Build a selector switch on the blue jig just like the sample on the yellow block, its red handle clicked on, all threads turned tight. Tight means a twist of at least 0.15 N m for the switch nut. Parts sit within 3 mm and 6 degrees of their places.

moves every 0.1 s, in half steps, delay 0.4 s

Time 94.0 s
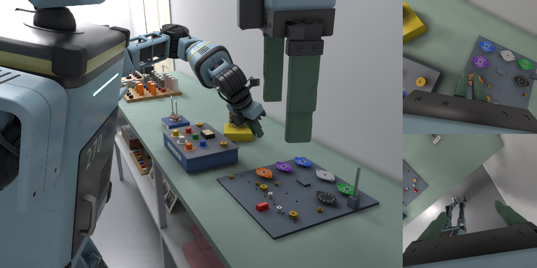C522 R518532333501600501499501400110e450484297 L536607505542587528556499417011e465539549

L449492589500504500500
L447492587500504500500e387536504
L444494585500506500500e391542495
L442494584
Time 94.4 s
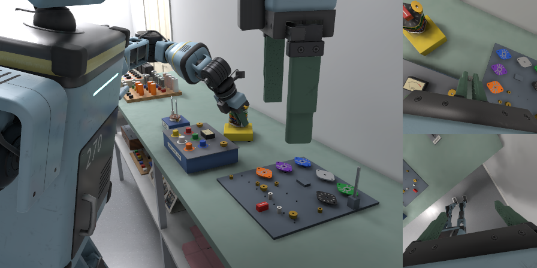C522 R518533333501600501499501400110e450484297 L526605526542587527553500415011e440545558

L440492584502504500500
L435494581502504500500
L435492579500504500500
L433492577500506500500e428524470
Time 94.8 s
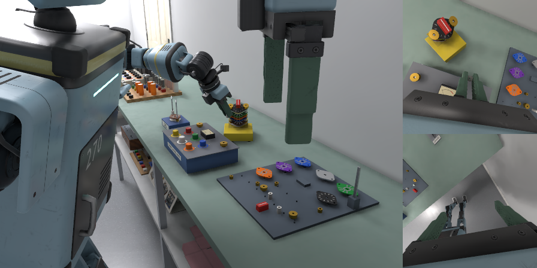C522 R518533333501600501499501400110e450484297 L514604545543587524550499413011e416554557

L431492578e433522469
L430494576500504500500e446516471
L430492576500504500500e450510472
L430494576502504500500e459508475
